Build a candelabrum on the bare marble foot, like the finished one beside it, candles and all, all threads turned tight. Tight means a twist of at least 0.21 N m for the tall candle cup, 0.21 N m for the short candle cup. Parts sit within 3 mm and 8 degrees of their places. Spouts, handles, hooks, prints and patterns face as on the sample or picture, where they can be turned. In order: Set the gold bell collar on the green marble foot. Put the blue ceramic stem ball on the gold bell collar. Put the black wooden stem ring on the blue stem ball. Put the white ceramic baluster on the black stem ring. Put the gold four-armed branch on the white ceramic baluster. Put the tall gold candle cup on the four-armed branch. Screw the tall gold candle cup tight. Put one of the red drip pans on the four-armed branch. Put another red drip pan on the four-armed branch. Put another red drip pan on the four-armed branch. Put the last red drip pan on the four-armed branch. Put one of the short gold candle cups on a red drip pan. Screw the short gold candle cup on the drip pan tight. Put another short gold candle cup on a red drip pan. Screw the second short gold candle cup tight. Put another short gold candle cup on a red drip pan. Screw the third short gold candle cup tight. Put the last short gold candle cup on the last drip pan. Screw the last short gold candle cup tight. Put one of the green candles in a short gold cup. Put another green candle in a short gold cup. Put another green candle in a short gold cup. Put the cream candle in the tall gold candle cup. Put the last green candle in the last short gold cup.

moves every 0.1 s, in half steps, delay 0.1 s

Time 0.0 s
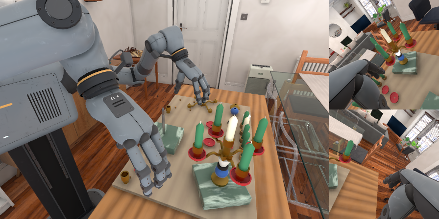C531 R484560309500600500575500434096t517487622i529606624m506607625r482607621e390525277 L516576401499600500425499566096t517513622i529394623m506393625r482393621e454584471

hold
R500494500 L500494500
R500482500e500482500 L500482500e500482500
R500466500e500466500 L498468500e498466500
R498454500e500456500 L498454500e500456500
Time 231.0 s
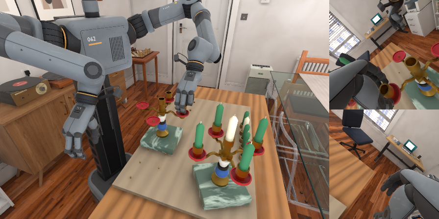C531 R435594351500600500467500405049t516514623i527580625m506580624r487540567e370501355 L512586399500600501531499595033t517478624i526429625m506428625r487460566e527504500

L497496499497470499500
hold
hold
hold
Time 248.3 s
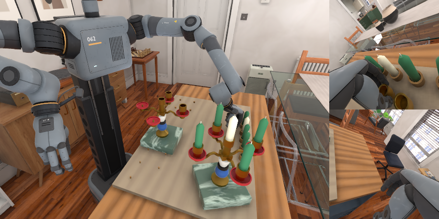C531 R424593338500600500536500407049t516514623i527580625m506580624r487540567e333512375 L573628421500600500414500449020t517472623i525435624m506436624r487459564e525526475

hold
L500498500t503475491r500500497
L500486500t503476492i499512496m500513495
L500472500500498500500t503477492m500512495r500499497
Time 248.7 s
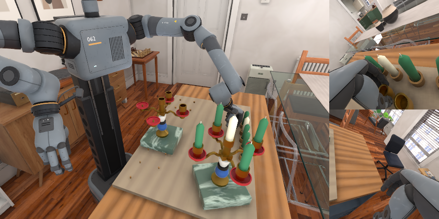C531 R424593338500600500536500407049t516514623i527580625m506580624r487540567e333512375 L573628421500600500414500449020t517472623i525435624m506436624r487459561e525526475

L489456497500488500500t503479493i499511496
L478444491500474500500t503480494i499511497m500511496r500499498
L461430484500456500500t502480494i499510497r500499498
L446420478501438502500
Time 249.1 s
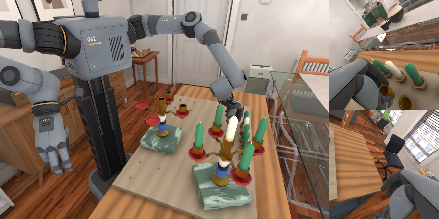C531 R424593338500600500536500407049t516514623i527580625m506580624r487540567e333512374 L571619420500600500419500441020t517473623i525435624m506436624r487458558e525522475

L441416476501430502500t502481494
L440416475501428502500
L438416475499428503500
L439416477498428501500
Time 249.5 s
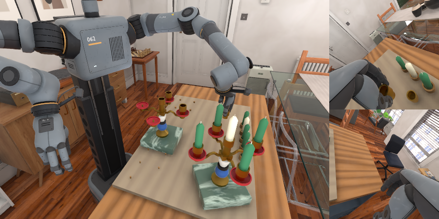C531 R424593338500600500536500407049t516514623i527580625m506580624r487540567e333512374 L559601415500600500457500410020t517473623i525435624m506436625r486457556e522518469

L440418479500428500500e481486472
L436420476501426502500
L428428474499424503500
L422438470499422503500e486484487
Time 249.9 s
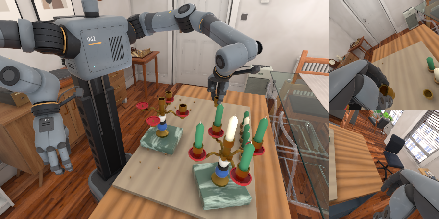C531 R424593338500600500536500407049t516514623i527580625m506580624r487540567e333512374 L546583410501600500511500401020t517473623i525435624m506436625r486457556e518515463

L416450467501422502500e488484490
L409462463501422502500e497492504
L405480463499424503500
L402490462499424503500
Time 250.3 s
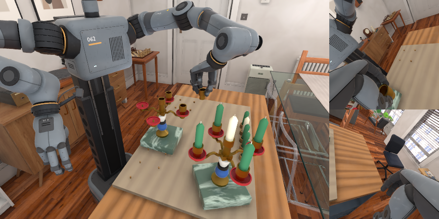C531 R424593338500600500536500407049t516514623i527580625m506580624r487540567e333512375 L528572403501600500563500423020t517473623i525435624m506436625r486457556e516512462

L402498462499426503500
L401500461496426502500
L399502461496426502500
L400504461497426504500
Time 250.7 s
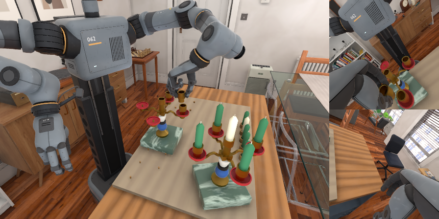C531 R424593338500600500536500407049t516514623i527580625m506580624r487540567e333512375 L507570394501600500595499468020t517473623i525435624m506436625r486457556e519511467

L407516462497426504500e509484527
L420530467497430504500e507486523
L449540479499450503500e507502514
L475540490498474501500t501481494m500511495
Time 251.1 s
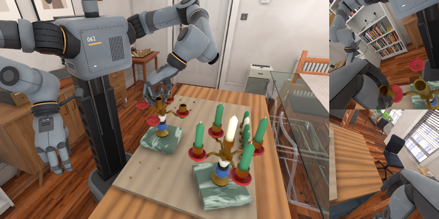C531 R424593338500600500536500407049t516514623i527580625m506580624r487540567e333512375 L487574386501600501598499521020t517473623i525435624m506436625r486457556e521508472

L492526497498490501500
L500510500498496501500
hold
hold
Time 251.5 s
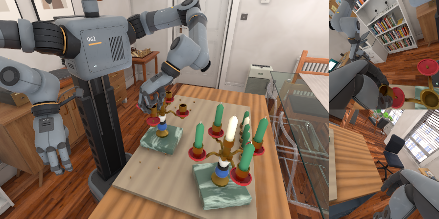C531 R424593338500600500536500407049t516514623i527580625m506580624r487540567e333512375 L484580385500600500594500533020t517473623i525435624m506437624r486457556e522510472

L498510501
L496518502
R500500500 L498514501
hold
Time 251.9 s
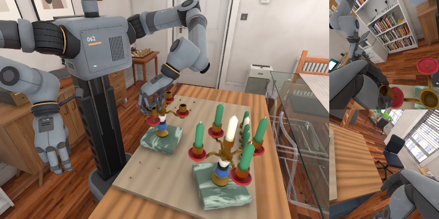C531 R424593338500600500536500407049t516514623i527580625m506580624r487540567e333512374 L483582385500600500594500533020t517473623i525435624m506437624r486457556e522511472

L500500500
L499500503
hold
hold
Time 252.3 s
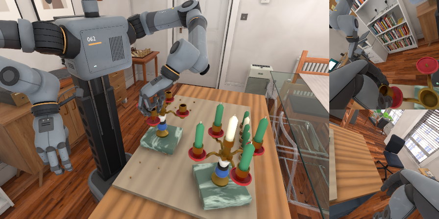C531 R424593338500600500536500407049t516514623i527580625m506580624r487540567e333512375 L483582385500600500594500533020t517473623i525435624m506437624r486457556e522511472

L503502501
L504506503
L500508500
L497508499
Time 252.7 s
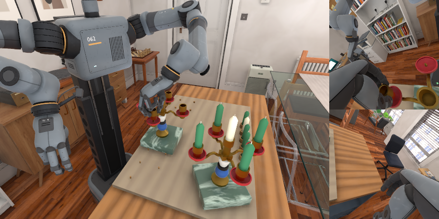C531 R424593338500600500536500407049t516514623i527580625m506580624r487540567e333512375 L484583386500600500594500533020t517473623i525435624m506437624r486457556e522512472

L497510499
L500510500
L501508502
L501504502
